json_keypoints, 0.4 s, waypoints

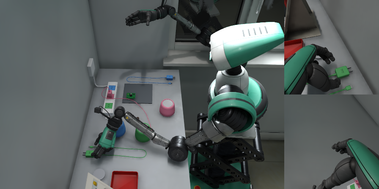R 551 -211 1289, 21 98 -4, 98 -21 0, 96, tips 15 -12 123, 21 106 124, 4 106 125, -13 107 122, -28 104 102. L 647 349 907, 56 11 -82, 20 -98 1, 48, tips 15 -16 124, 23 -78 125, 6 -78 125, -10 -41 66, -22 -39 59. Base. Camera 275 967 1962, 15 -69 -71, -98 -20 -1
{"right": {"points": [525.6, -328.0, 1294.4, 494.4, -198.5, 1289.2, 607.8, -223.2, 1289.1], "thumb": [14.9, -12.0, 123.1], "index": [21.1, 105.6, 124.2], "middle": [3.9, 106.3, 125.3], "ring": [-12.5, 106.7, 121.6], "little": [-28.1, 104.4, 102.2]}, "left": {"points": [580.1, 335.8, 1006.0, 654.0, 315.5, 907.6, 640.6, 381.7, 907.2], "thumb": [14.6, -15.7, 124.3], "index": [23.5, -78.2, 125.4], "middle": [6.0, -78.4, 125.0], "ring": [-10.2, -40.5, 66.1], "little": [-21.7, -39.0, 59.3]}, "base": [0.0, 0.0, 0.000]}

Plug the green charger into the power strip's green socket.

{"right": {"points": [525.9, -327.7, 1294.3, 494.8, -198.2, 1289.1, 608.1, -223.0, 1288.9]}, "left": {"points": [605.6, 344.5, 964.1, 679.5, 323.4, 866.0, 667.1, 389.5, 865.5], "thumb": [14.4, -15.2, 124.3], "index": [23.5, -78.3, 125.4], "middle": [6.4, -77.8, 125.0], "ring": [-10.2, -40.6, 66.1], "little": [-21.4, -38.9, 59.3]}}
